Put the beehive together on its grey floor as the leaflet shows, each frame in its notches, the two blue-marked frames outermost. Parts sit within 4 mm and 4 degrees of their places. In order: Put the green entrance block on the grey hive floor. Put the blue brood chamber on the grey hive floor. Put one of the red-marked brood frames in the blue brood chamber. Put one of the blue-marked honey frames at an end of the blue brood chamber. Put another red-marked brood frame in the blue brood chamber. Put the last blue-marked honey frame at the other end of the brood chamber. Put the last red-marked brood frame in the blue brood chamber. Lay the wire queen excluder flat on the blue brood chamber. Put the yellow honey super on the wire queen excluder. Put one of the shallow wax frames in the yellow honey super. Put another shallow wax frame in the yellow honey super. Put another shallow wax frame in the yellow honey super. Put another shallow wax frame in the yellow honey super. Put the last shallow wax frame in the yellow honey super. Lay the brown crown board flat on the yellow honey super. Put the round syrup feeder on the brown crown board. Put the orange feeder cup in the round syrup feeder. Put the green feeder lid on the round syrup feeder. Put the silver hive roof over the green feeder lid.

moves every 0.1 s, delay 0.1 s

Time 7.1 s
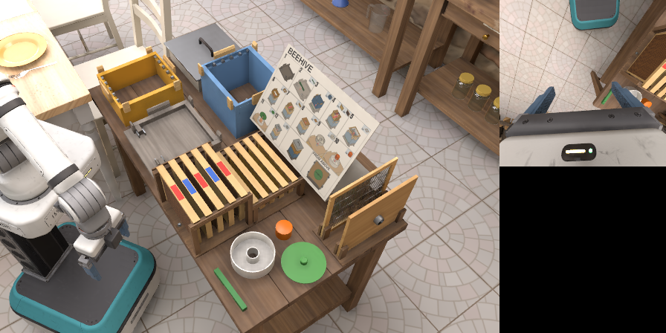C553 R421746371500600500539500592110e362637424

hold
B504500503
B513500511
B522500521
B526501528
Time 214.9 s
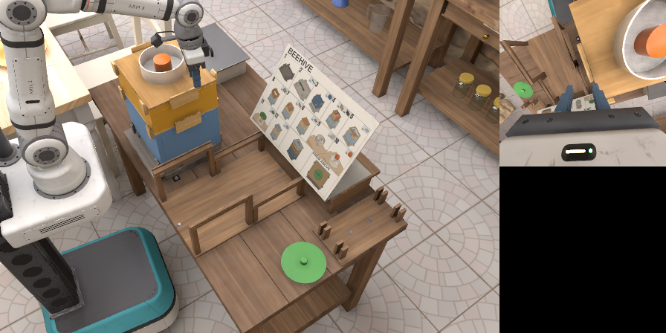C553 R465725495500600501469499595036e384635459

R536528463
R535530464
R534531465
R533531465
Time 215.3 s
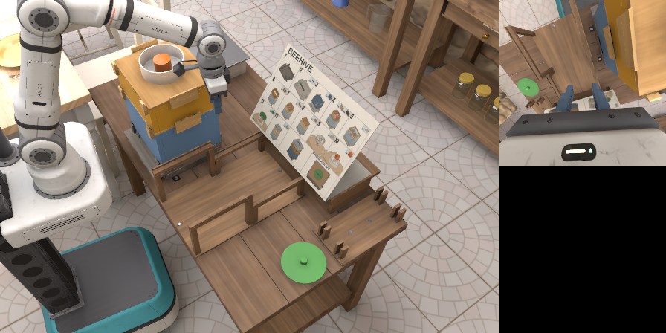C553 R479737480500600501469499595036e396638458

R533532465
R533533465
R533533465
R532532465
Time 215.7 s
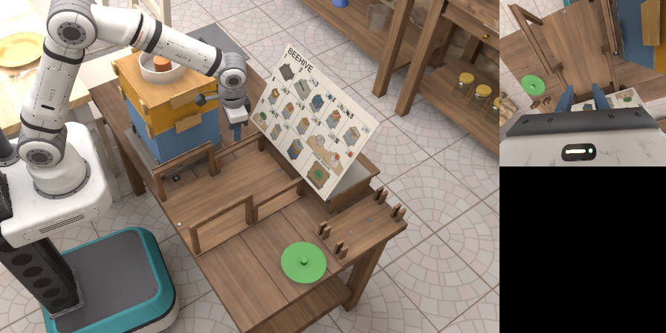C553 R493750465500600501469499595036e410644455

R532532465
R532533466
R532533465
R531533465
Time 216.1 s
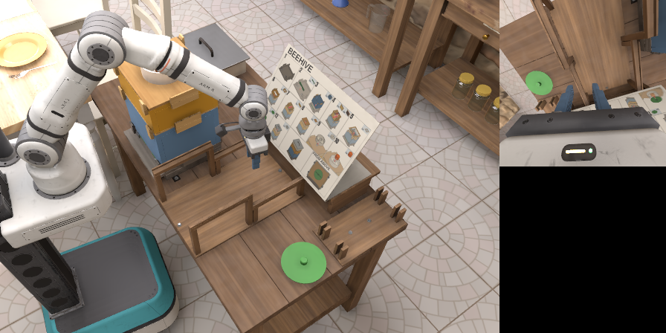C553 R506763450500600501469499595036e425653450

R531532464
R531532465
R530533465
R530533464
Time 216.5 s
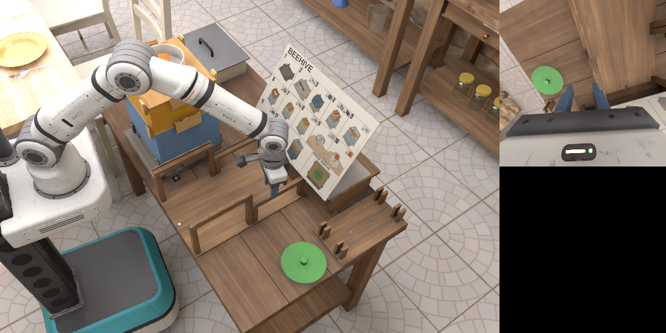C553 R518776436500600501469499595036e438666443

R529533464
R529533464
R529533464
R528534463
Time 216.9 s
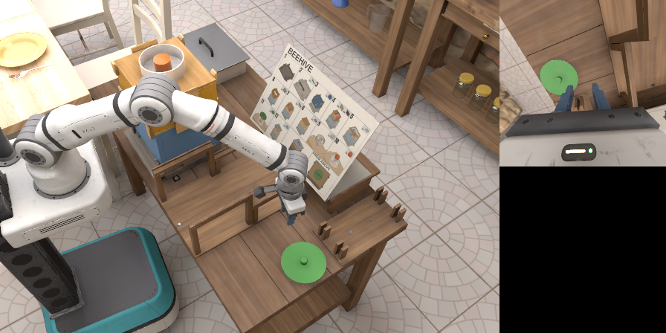C553 R530790420500600501469499595036e449683435

R526533465
R523530469
R518523476
R511513486
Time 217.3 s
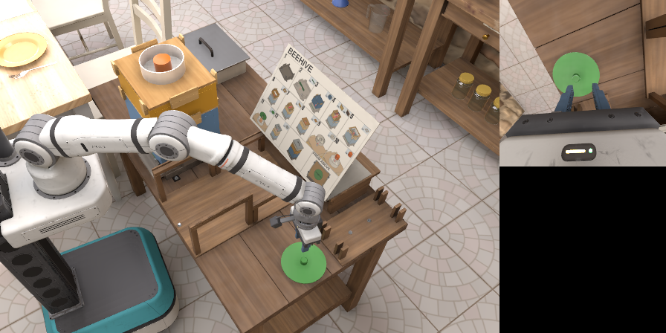C553 R540803406500600501469499595036e457704427

R505505494
R501501498
hold
hold
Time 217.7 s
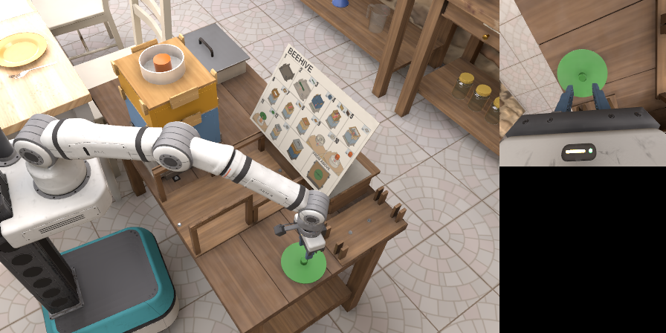C553 R542806404500600501469499595036e458711425

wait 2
R500504500
R500510500
R500520499
R500527499
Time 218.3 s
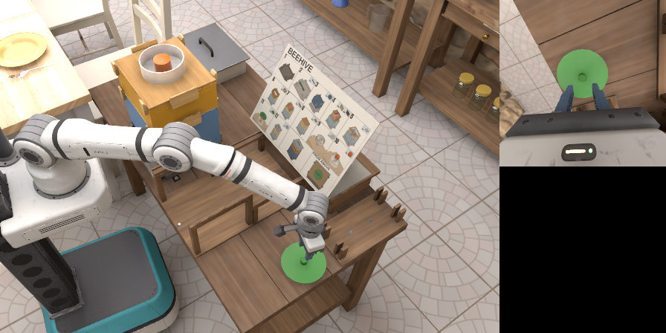C553 R542808404500600500469500595036e458712425

R499529499
R499526500
R499519500
R500513500
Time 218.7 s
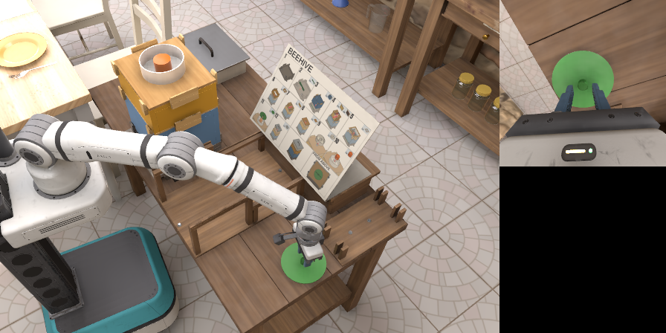C553 R542819403500600501469500595036e460720424

R500506500
hold
hold
R500499500499501500474
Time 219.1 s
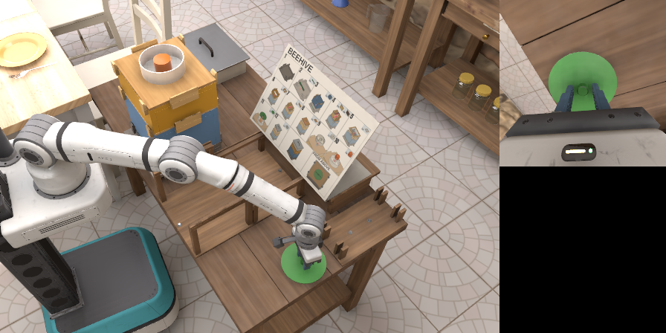C553 R542822403500600501469500595036e460723424

hold
R500500500500500500500
hold
hold
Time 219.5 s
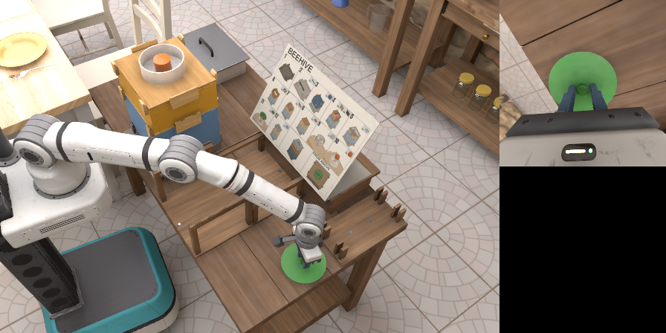C553 R542822404500600500469500595025e460723424

hold
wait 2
R500492500
R500483501
R497467505
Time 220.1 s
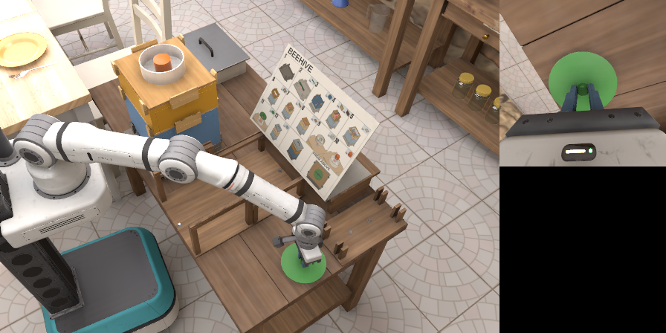C553 R542822403500600500469500595020e460722424

R492456512
R488449519
R484450525500500500500
R481453529
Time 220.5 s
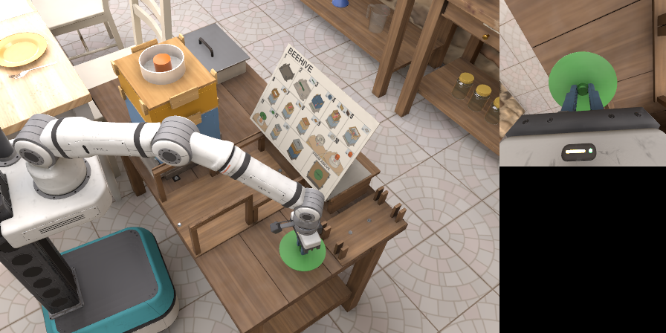C553 R539805408501600500469500595020e457705427

R479454531
R478456533
R476457534
R474459534
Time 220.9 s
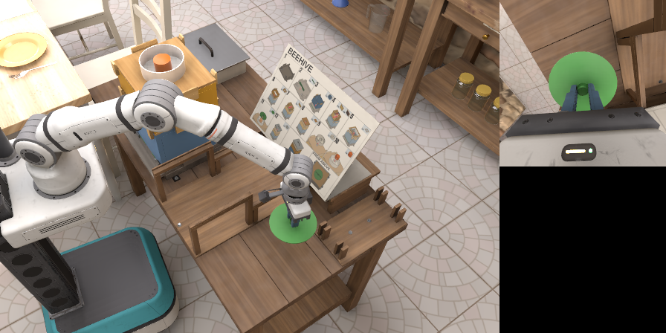C553 R531786420501600500469501595020e449683434

R473460534
R472461534
R471461534
R470462534
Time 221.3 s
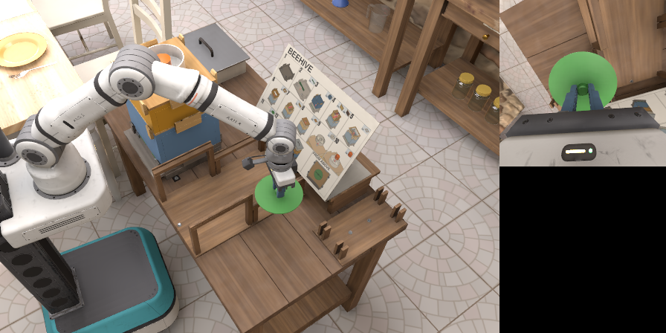C553 R521770434501600500469501595020e438666442

R469463535
R468465535
R467465534
R466466534
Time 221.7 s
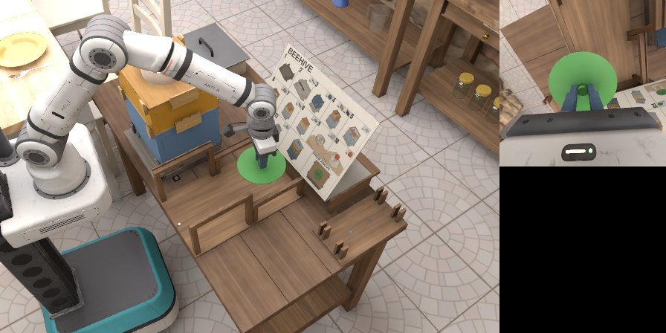C553 R508754449501600500469501595020e424653449

R465467534
R465468535
R464468535
R463470535
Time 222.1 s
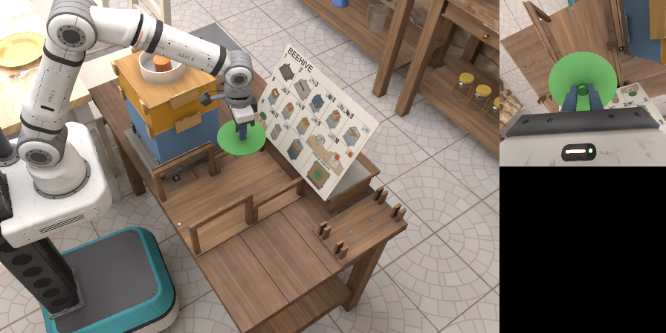C553 R494741463501600500469501595020e409643454

R463471536
R463472536
R463473537
R462475537
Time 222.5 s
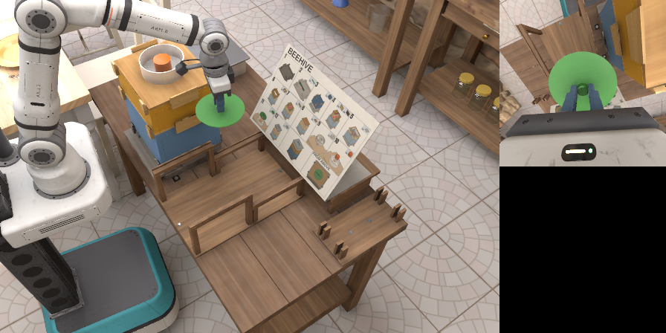C553 R479729478501600500469501595020e393637457

R461477538
R460481539
R460483540
R459487540
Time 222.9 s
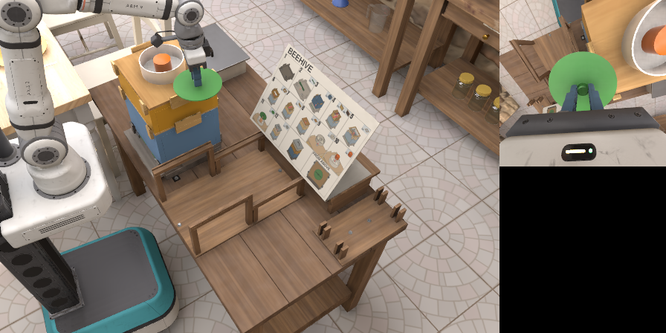C553 R463719494501600499469501595020e381634457

R459490540
R463494537
R469498531
R480500520
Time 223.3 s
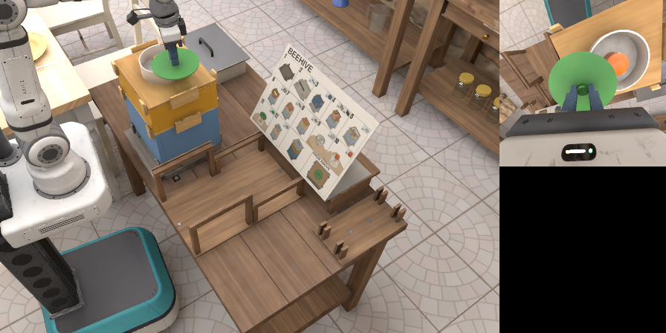C553 R447715510501600499469501595020e373633457

R490500510
hold
hold
hold
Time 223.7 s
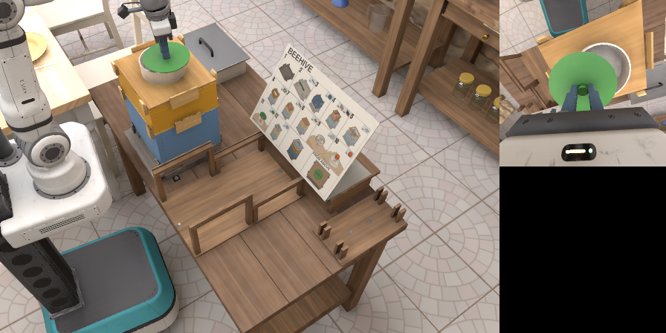C553 R441715515500600500469500595020e372633457

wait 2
R496501507
R492503513
R487506520500499501500
R486509523
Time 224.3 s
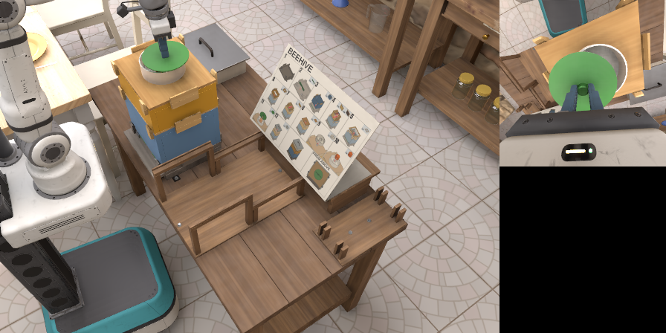C553 R440716518500600500469501595020e372633458

R489512518
R494514509
R498513502
R499511500
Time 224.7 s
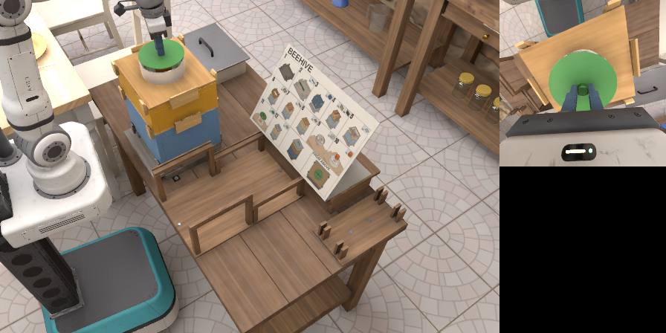C553 R435721525499600499468500595020e374634461

R499507500
R500503500
hold
hold
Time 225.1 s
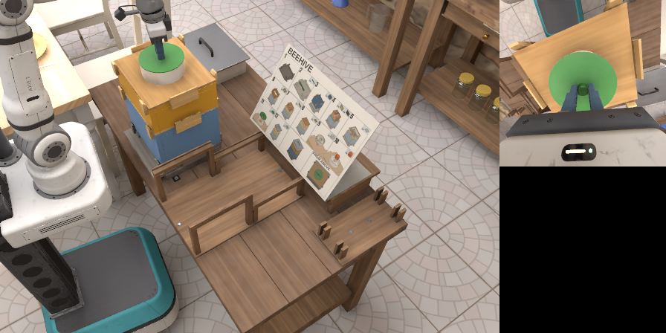C553 R435724525499600500468500595020e375634461

R500501500500500500512
hold
hold
hold
R500496500
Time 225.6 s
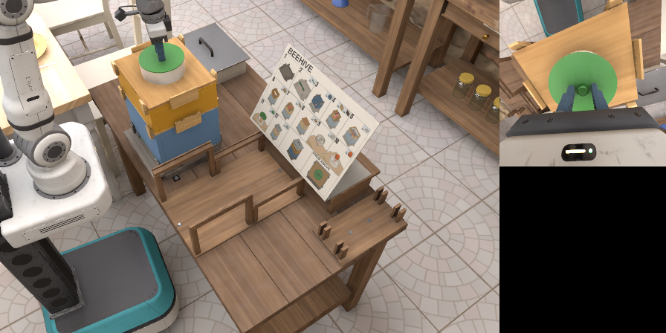C553 R435724525499600500468500595032e375634461

R501489500
R500482503
R499477507500498499500
R498481518499493496500
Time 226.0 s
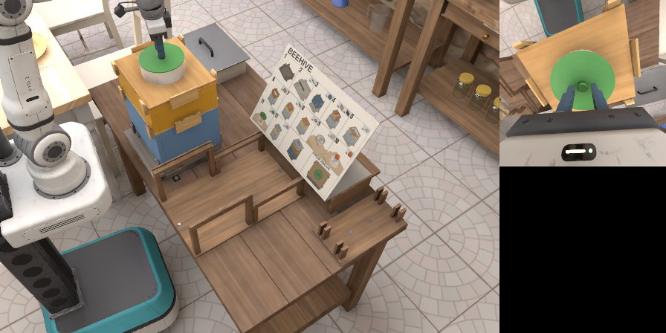C553 R435720525499600500468500595032e374634461

R498490530498488494500
R498500540497484493497
R498507543497483492500
R498511543497483491500
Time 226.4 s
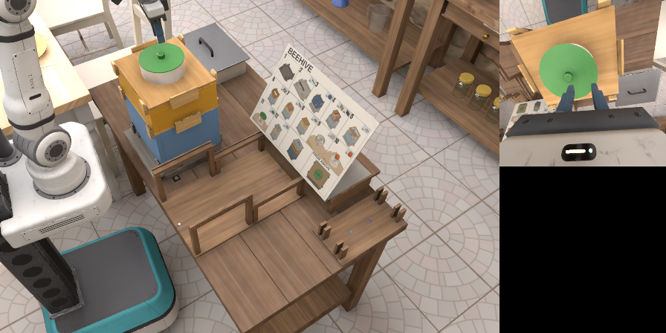C553 R435715537507600497455505589032e376635466

R499513542498483491500
R500516541498483492500
R500519541498483492500
R501520540498483491500
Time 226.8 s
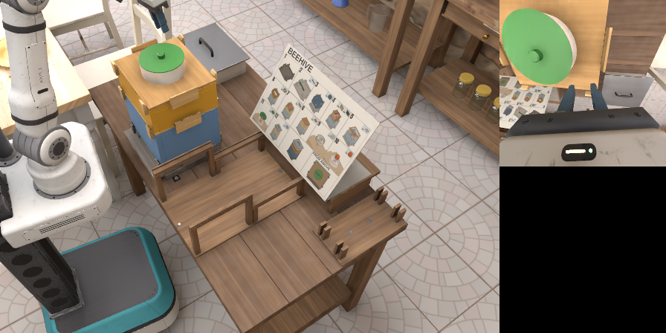C553 R434721554520598496436516575029e379638478

R501522539498483491500
R502524538498483492500
R503526538498483492500
R503527538498483492500
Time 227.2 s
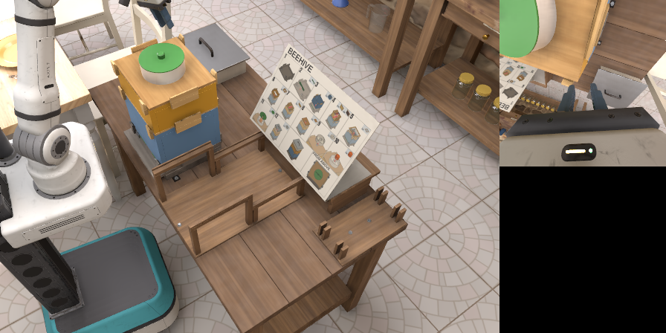C553 R435730570532595499422527556029e381643490

R504527537498483491500
R505528535498483491500
R506529534497483492500
R506530534497483492500
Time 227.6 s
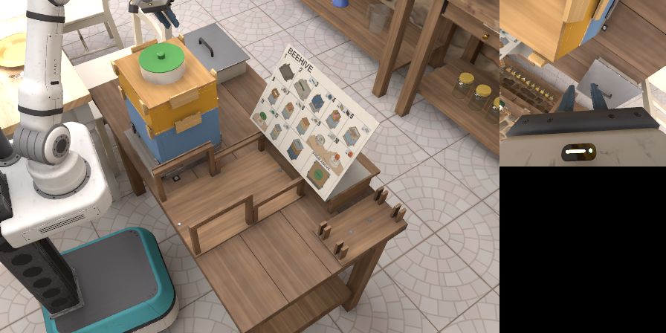C553 R437742586543590504415539535029e383650503

R507530534498483492500
R507531533498482491500
R507531532498482491500
R508532531498483492500
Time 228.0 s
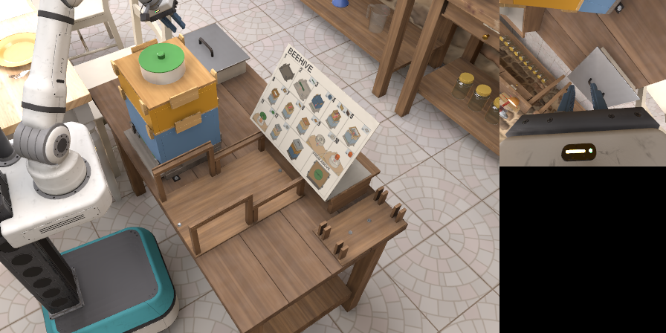C553 R440754600551585512414550512029e385660514

R508532531498483492500
R508533531498483492500
R508533531498483492500
R508532531498483492500
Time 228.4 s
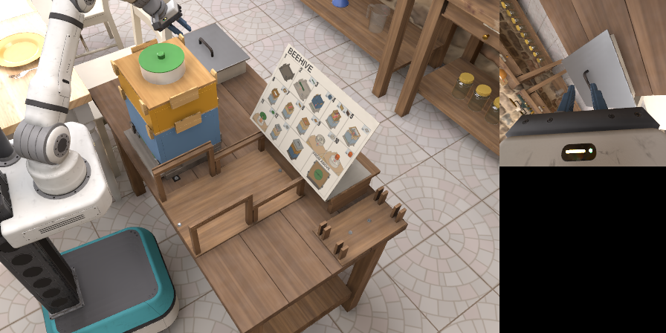C553 R443768613556580522420559489029e387671525

R508532531498482492500
R507530529498483492500
R507527526499486493500
R505520519499490495500
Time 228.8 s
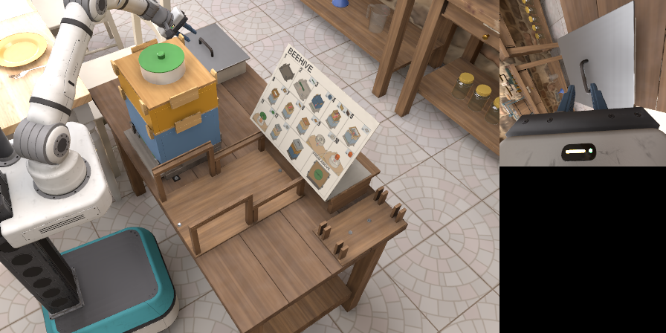C553 R446782625558575533432566468029e389684533

R503511510500494497500
R502503504500497498500
hold
hold
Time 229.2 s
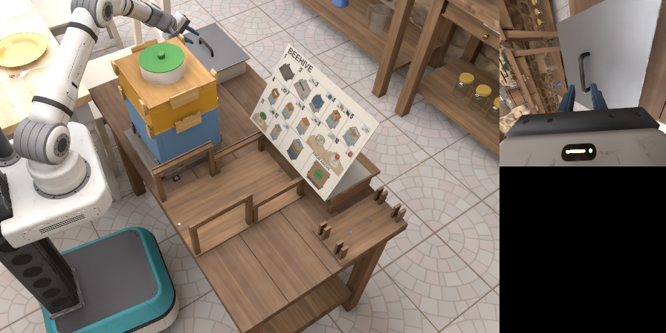C553 R447787631558572538440569461029e391690536

R500500500
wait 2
R503503501
R508508503
R514516506
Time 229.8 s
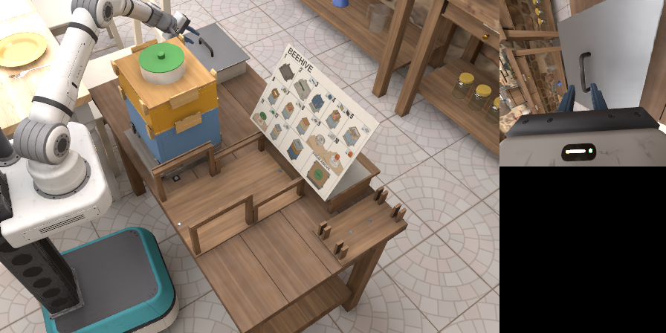C553 R448788631558572538440570461029e391691536

R518521508500500501500
R518521509
R516518509
R512514507
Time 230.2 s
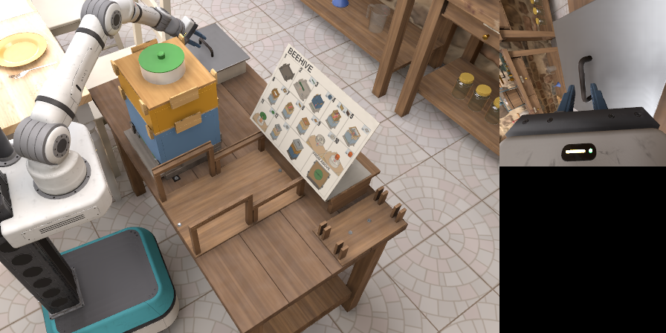C553 R455795634558573538439569460029e395700539

R508510505
R504505503
hold
hold
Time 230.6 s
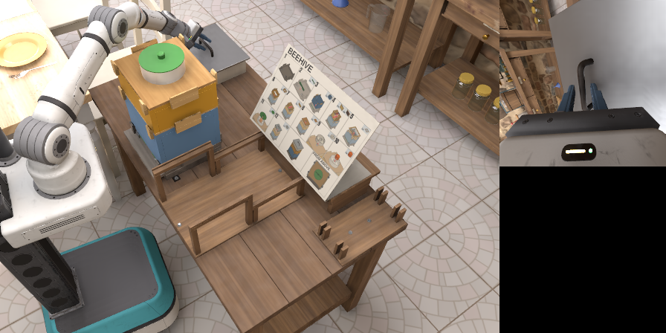C553 R458800636558572538439569460029e397707540

R500499500501500500471
hold
hold
hold
